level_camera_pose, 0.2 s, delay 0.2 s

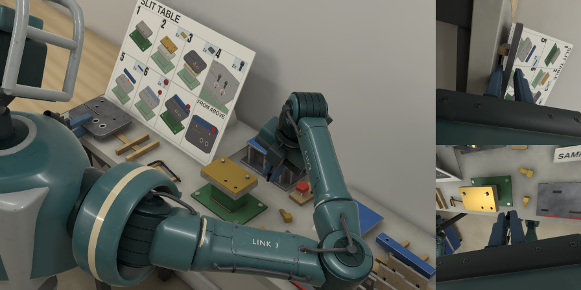R 110 905 1048, -23 94 25, 74 34 -57, 9. L -333 1047 1409, 62 9 78, 5 -100 7, 20. Base. Camera 1070, 0 62 78, 100 0 0
R527726512477594525574534443009 L417762602562509578505400507020 B500500500

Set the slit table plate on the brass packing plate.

R527726512477594525574534443007 L417762603562508578505400506020
